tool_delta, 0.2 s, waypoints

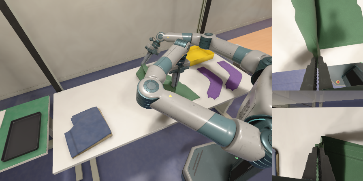R -7 756 1078, -60 76 -23, 71 65 28, 5. L 179 659 685, -5 100 -2, 93 5 36, 5. Base. Camera 886, -7 71 70, 100 9 0

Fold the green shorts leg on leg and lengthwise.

R501533502496501500499 L501548538505500500499 B500500500
